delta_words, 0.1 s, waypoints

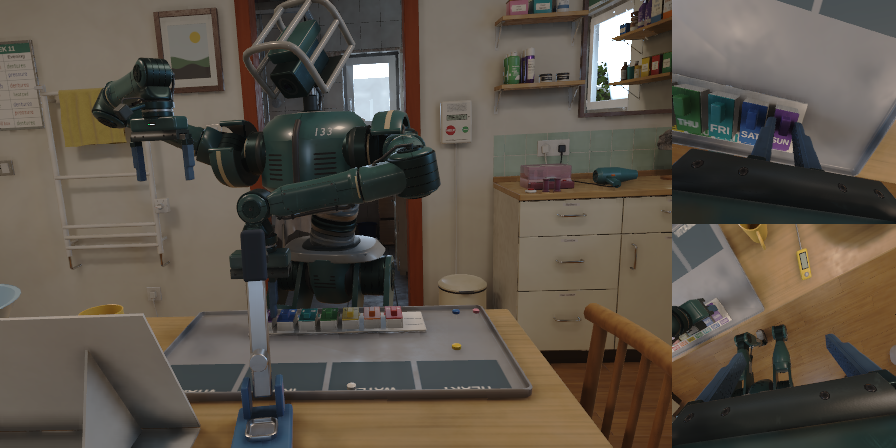R -370 79 1042, 0 100 0, -96 0 29, 110. L -157 344 906, 0 100 -1, -100 0 5, 24. Base. Camera 1191, -1 19 98, 100 5 0

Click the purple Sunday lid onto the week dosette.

R right 0 L up 20 tipaway 0 B500500500
